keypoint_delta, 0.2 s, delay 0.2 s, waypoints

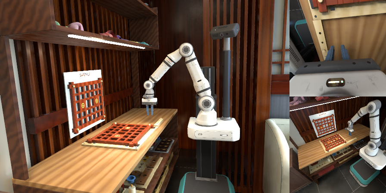R 23 383 1588, -1 100 0, -95 -1 32, 22. Base. Camera 455, -1 15 99, 100 5 0

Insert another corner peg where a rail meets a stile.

R570519513502500501502501501 B500500500
